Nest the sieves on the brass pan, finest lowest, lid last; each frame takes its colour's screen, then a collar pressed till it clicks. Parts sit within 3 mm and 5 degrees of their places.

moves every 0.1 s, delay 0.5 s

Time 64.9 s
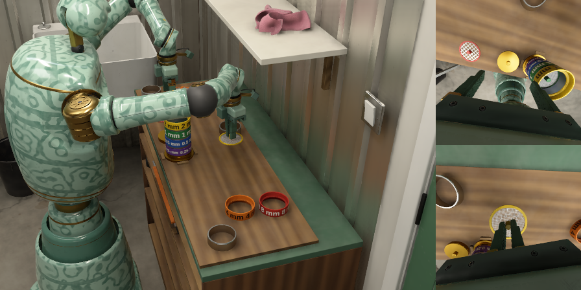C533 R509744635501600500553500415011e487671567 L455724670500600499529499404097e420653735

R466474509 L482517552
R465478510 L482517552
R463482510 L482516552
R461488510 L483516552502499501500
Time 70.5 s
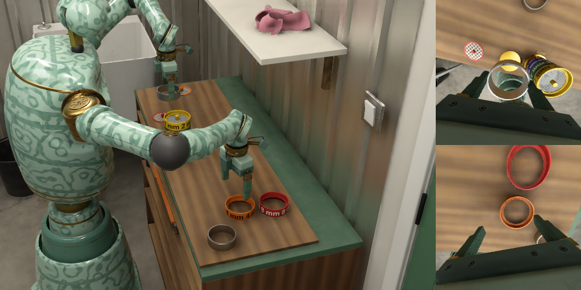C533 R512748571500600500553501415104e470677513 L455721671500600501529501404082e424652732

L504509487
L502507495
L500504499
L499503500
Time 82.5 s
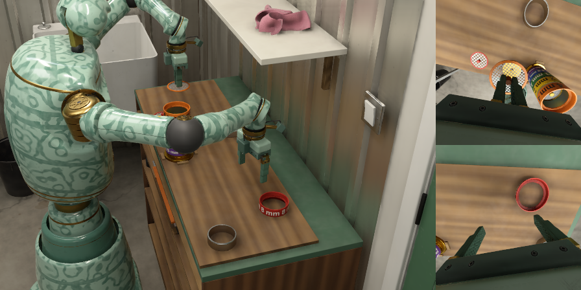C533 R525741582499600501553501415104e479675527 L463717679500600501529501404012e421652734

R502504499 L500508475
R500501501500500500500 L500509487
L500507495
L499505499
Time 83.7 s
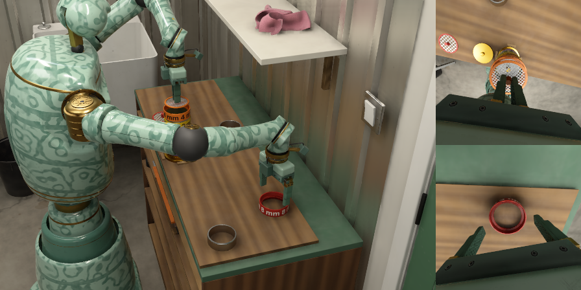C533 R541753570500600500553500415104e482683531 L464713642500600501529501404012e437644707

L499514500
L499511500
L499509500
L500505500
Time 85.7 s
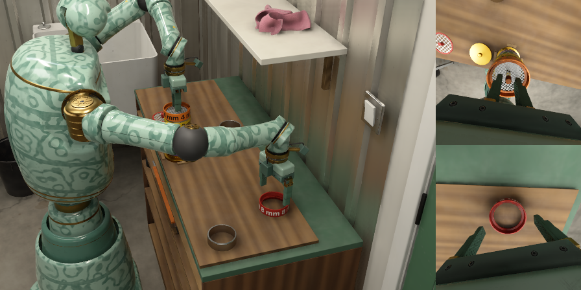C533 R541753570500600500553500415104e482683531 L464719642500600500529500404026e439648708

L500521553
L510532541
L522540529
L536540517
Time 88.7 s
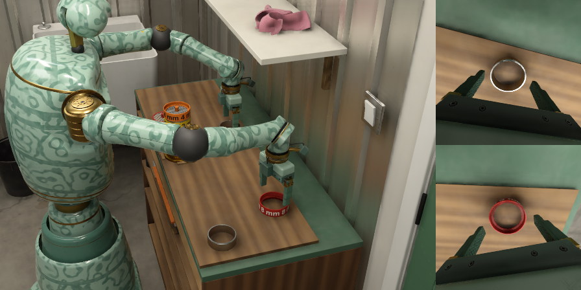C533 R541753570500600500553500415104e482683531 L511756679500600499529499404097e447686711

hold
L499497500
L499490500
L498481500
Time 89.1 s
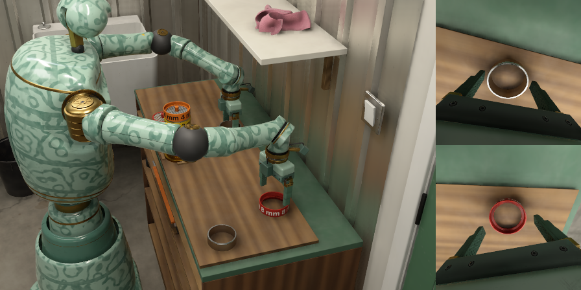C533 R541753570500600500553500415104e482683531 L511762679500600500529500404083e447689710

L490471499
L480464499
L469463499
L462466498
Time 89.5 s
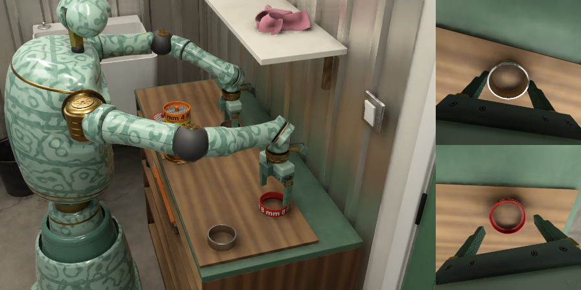C533 R541753570500600500553500415104e482683531 L511762679500600500529500404082e447689709

L458469498
L456469498e478471523
L456470499e477472521
L455469498e476473519
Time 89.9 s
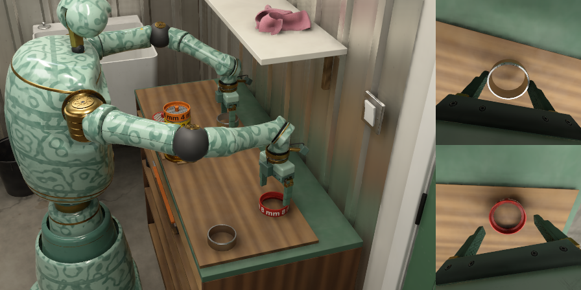C533 R541753570500600500553500415104e482683531 L507751678501600500529500404082e445682715

L456470497e477475516
L457468496
L462465492
L468462487
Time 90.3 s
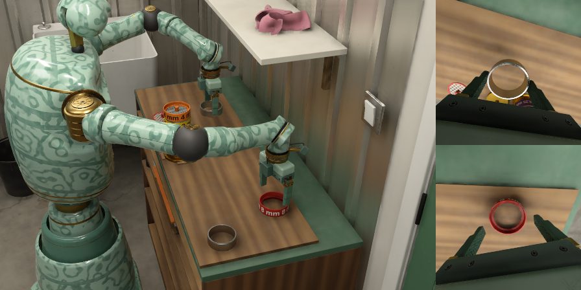C533 R541753570500600500553500415104e482683531 L493740678501600500529500404082e437670725

L480461477
L492464467
L499473458
L501484451499500500500
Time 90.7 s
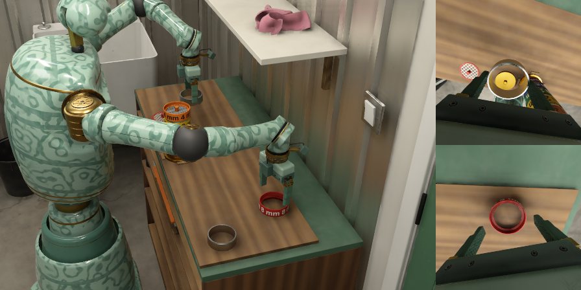C533 R541753570500600500553500415104e482683531 L475728677501600500529500404082e427660732

L501494451
L500500454
L500505463
L500508474
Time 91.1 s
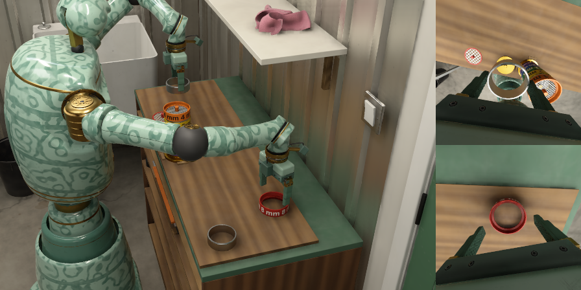C533 R541753570500600500553500415104e482683531 L463711669500600501529501404082e424648728

L500508486
L500507495
L500504499
L499502500
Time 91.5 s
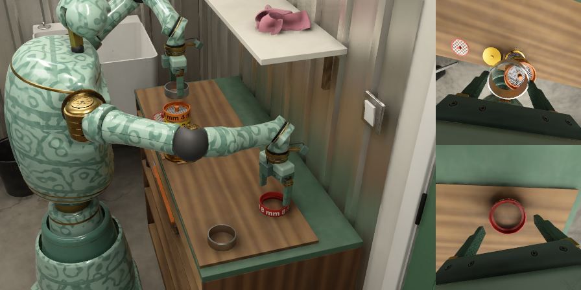C533 R541753570500600500553500415104e482683531 L464707649499600501529501404082e432642713

hold
hold
hold
L500505500
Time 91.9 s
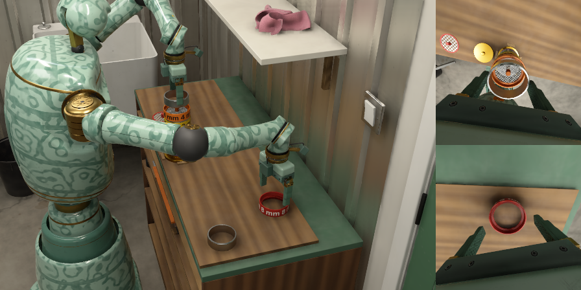C533 R541753570500600500553500415104e482683531 L464710642500600500529500404082e436643707

L500511500
L499513500
L499511500
L499508500
L499505500500500500510
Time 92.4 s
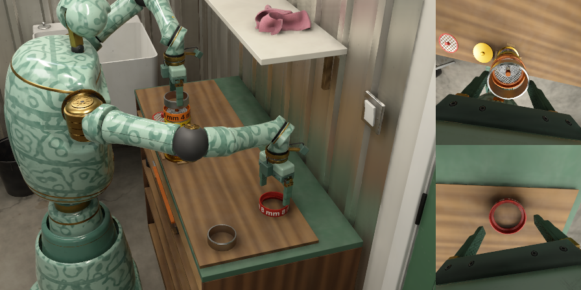C533 R541753570500600500553500415104e482683531 L464711642500600500529500404082e436643707

L499503500500500500507
hold
hold
R499501500 L500497500
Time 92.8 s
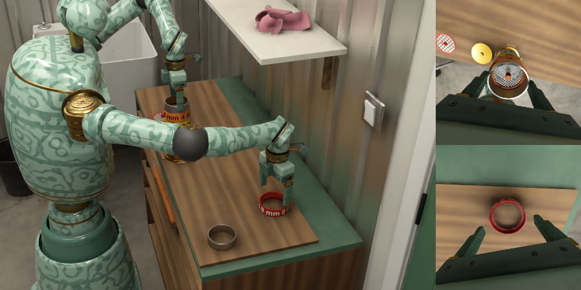C533 R541753570500600500553500415104e482683531 L464716642500600500529500404082e438646708

R500509501 L500490500
R501517501 L500484500
R501522501 L499487500
R500522500 L499495500500500500482
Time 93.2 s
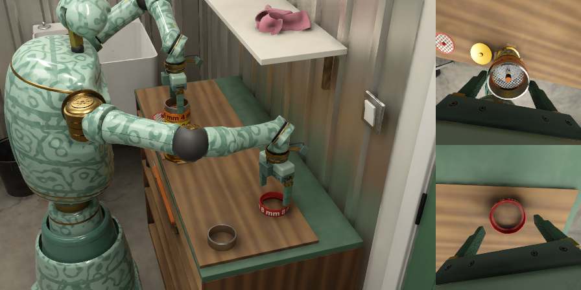C533 R541753570500600500553500415104e482683531 L464718642500600500529500404089e438647708

R499517500 L500501500
R499510500 L500504500
L499508500
L498510500
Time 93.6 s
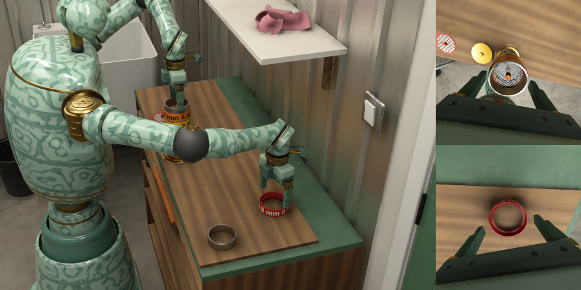C533 R541756570500600500553500415104e482685532 L464715642500600500529500404089e437645707

R500500500 L499510500
hold
L499509500
hold
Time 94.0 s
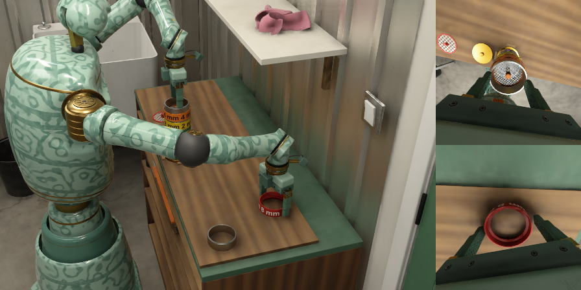C533 R542764570500600500553500415104e483689533 L464714642500600500529500404071e437644707

L499509500
hold
hold
hold
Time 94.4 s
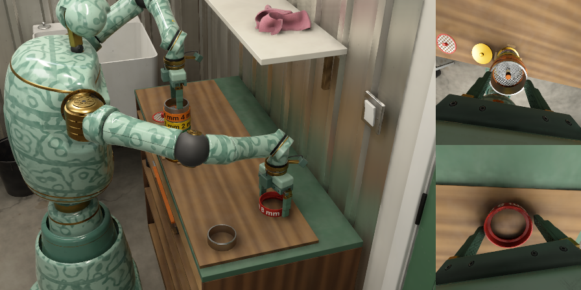C533 R541764570500600500553500415104e483689534 L464715642500600500529500404071e437645707

hold
R501499501500500500474 L499501501
L498493504
R500498500 L494488517
R499495500e500494500 L488485532500500500460
R499488500 L484491543
R498480502 L483499548
R490473506 L484508548
R482468513 L484515545e475520540
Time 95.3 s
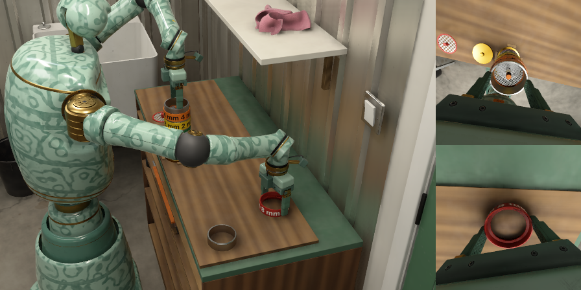C533 R542765570500600500553500415089e483689534 L464714643500600500529500404071e437644708

R472468520 L485524542e478525536
R465471526 L487532539
R461474528 L488536536
R460476529 L488536535501500500500
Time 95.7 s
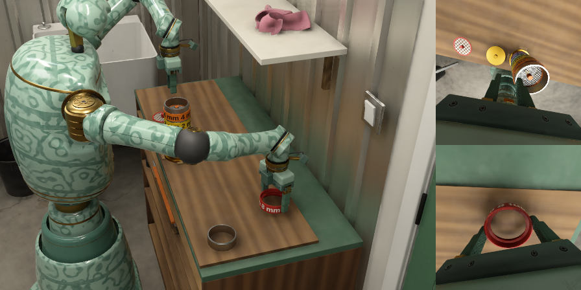C533 R542760570500600500553500415089e482686533 L459710658500600500529500404031e427644722

R460477529 L489535536
R459477530 L489534537
R459476530501500500500 L490534537
R460476530 L490534536
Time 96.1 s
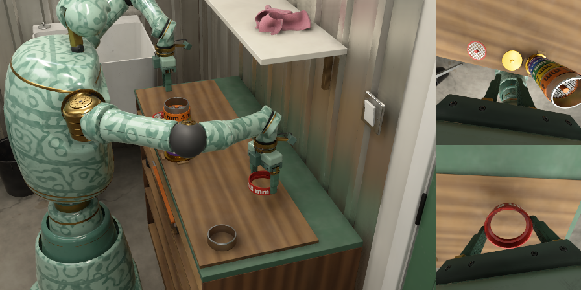C533 R531747578501600500553499415089e480678528 L453720676500600499529499404031e417653738

R460476530 L490531532
R460476530 L491528528501500500500
R460475530 L494522520
R461474529e499473522 L497516512
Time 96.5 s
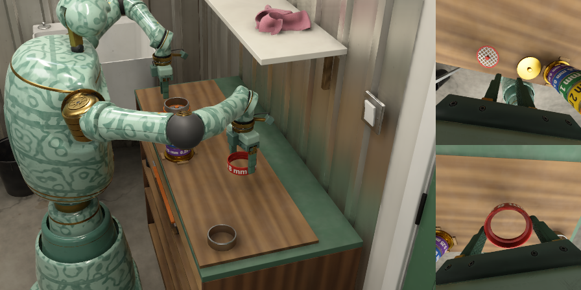C533 R515738590500600500553499415089e479671528 L449734691500600500529500404031e407666748

R464471529e497470525 L499509505
R467467529 L499504501
R472463530
R475463532
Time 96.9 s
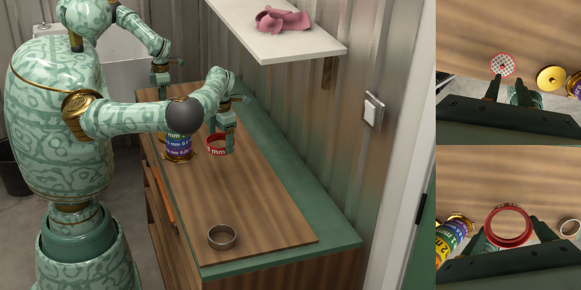C533 R498728602501600500553499415089e479662532 L445748704500600499529500404031e395676754

R475472537
R473483542 L500500500
R474493542
R475500539
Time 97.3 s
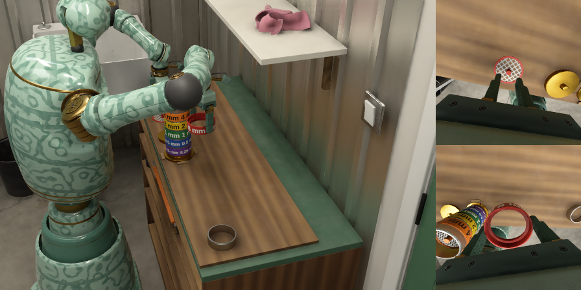C533 R485718612501600500553499415089e478650542 L445752707500600500529500404031e393678754

R480505530
R486508521
R493509512
R497508505501500500500
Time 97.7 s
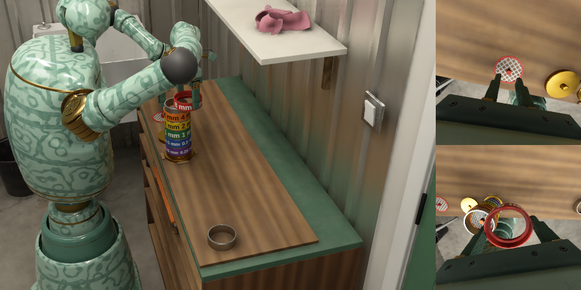C533 R473705628500600499553499415089e475640557 L445752707500600500529500404031e393678754

R499504501
R499502499
hold
hold
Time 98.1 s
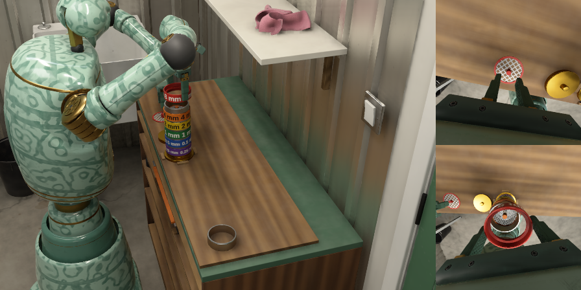C533 R465706641500600499553499415089e473639571 L445753707500600500529500404031e393678754

R500499500
hold
R500500500 L499501500
R499506500 L500509499
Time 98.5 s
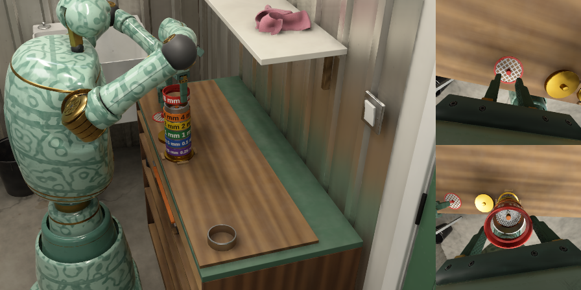C533 R464709642500600500553500415089e474640572 L445753707500600500529500404031e393678754

R499512500 L500518499
R499513499 L500524499
R500512499 L500525500
R500510500 L499519500
R499509500 L499510499
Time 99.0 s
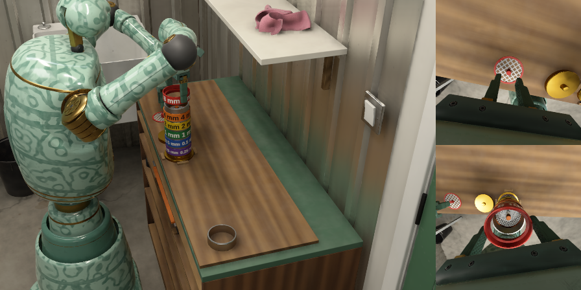C533 R464709642500600500553500415089e474640572 L445753707500600500529500404031e393678754

L500504500
hold
R500501500
hold
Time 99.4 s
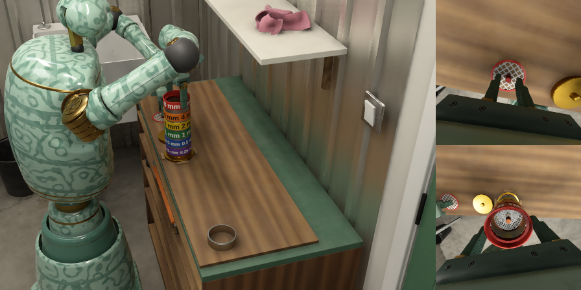C533 R464714642500600500553500415089e476642573 L445763707500600500529500404031e396682754

R500501500501500500520 L499499499500500500469
hold
R500500500 L500498500
R499497500
R499495500 L500496500
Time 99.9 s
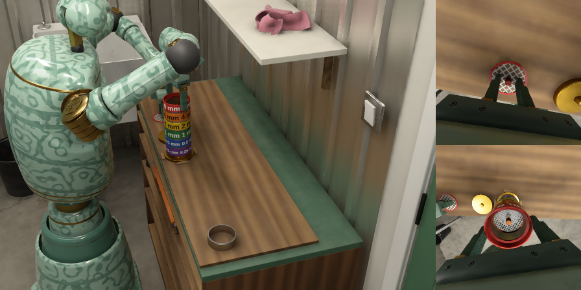C533 R464716642500600500553500415089e476643573 L445765707500600500529500404031e396684754

R499486499 L500489499
R501477497 L500479499
R504473486 L500468497
R509476472499500500488 L501459494
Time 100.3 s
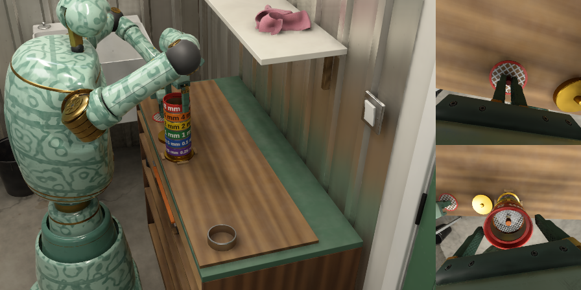C533 R464716642500600500553500415109e476644573 L445765707500600500529500404012e396684754

R514485458 L504455487
R517495448 L507455480
R519505444 L509458473
R518512445 L510461468
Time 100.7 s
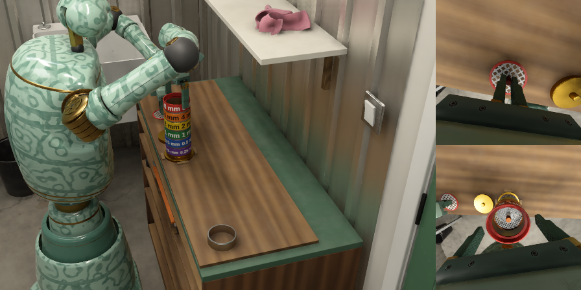C533 R464711642500600501553501415109e475641572 L445760707500600500529500404012e395682754

R517518447 L510464465e529469482
R517522448 L510465464499500500500e527467479
R517526448 L511466463e526469477
R516527449 L511466463
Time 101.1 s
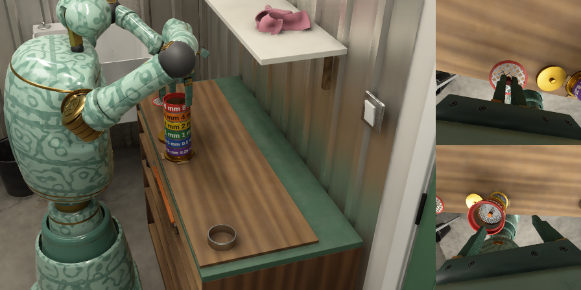C533 R469704627500600500553500415097e474639555 L446743702500600500529500404012e397674753

R516528449 L511466463
R516528449 L510466464
R516527450 L510467463
R516527450 L511468462
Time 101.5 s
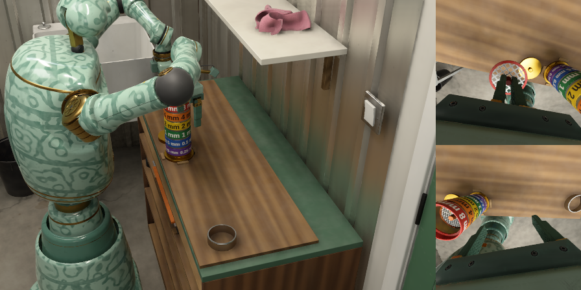C533 R477711605500600501553501415097e473648533 L450727689500600501529501404012e408661746

R516527450 L512471461
R516528449 L512476459
R516528449 L512485457
R516527450499500500500 L512494458
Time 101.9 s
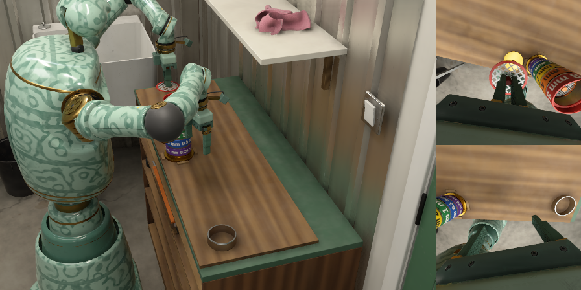C533 R484722585500600501553501415097e467661514 L455713674500600501529501404012e417649735

R516527450 L510503467
R516527451 L506509477
R513524457 L503510488
R511521465 L501508496
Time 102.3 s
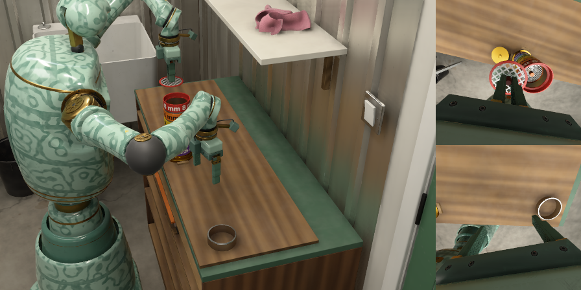C533 R491733564500600501553501415097e456673500 L459702657500600501529501404012e425639720

R508517476
R504513485 L500502501
R501508493
R500504497
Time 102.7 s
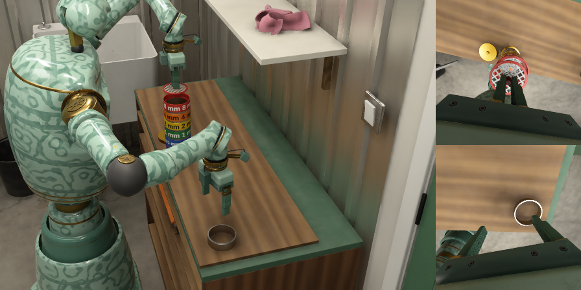C533 R497743546500600501553501415097e447681493 L463701644499600501529501404012e432638707

R500501500 L499500500
hold
hold
hold
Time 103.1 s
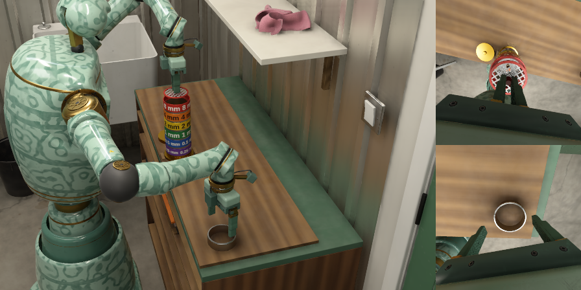C533 R501751534500600501553501415097e443683491 L464704642500600500529500404012e433639706

R500508501 L499508500
R501516501 L499515500
R501520501 L500517500
R500517500 L500514500
R499512500 L499511500
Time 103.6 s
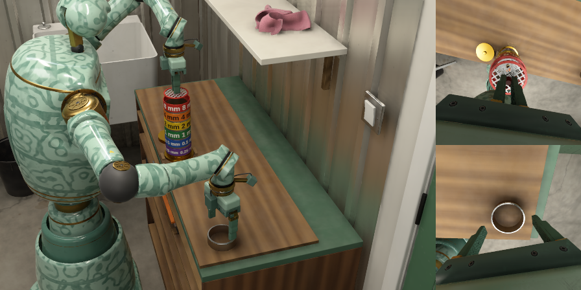C533 R502753532500600500553500415097e443684491 L464704642500600500529500404012e433639706

R499508500 L499509500
R499504500500500500500
hold
hold
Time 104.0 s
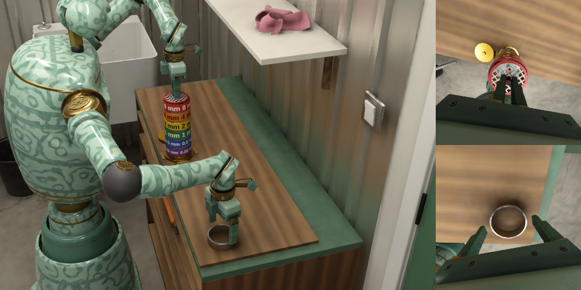C533 R502759533500600500553500415097e445684492 L464709642500600500529501404012e435641707

R500499500500500500473 L499501501500500500514
R500498500
L500499500
R499496500 L500496500
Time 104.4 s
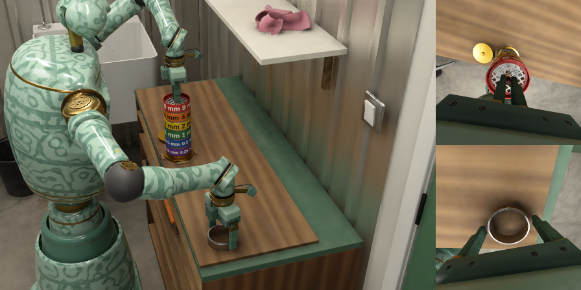C533 R502763533500600500553500415097e446684493 L464713642500600500529500404012e436643707

R499489500 L499490500
R499481502 L498484503499501500500
R497472511 L494482517499505500500
R493466522 L489484532500510500507
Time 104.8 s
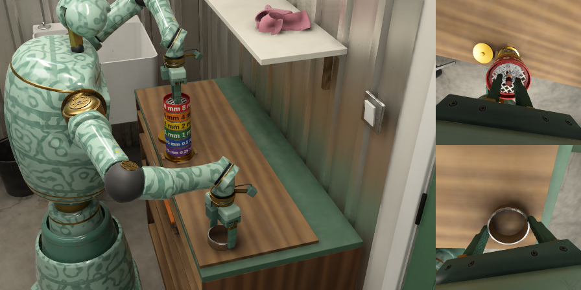C533 R502762533500600500552500415082e446684493 L464713642500600501529501404026e436643707

R488465534 L485493544500514500500
R485468543e515488508 L484502548500516500500
R484470548e521483512 L484516547501517500500e481527544
R484471550 L486528541501517500500e485533538
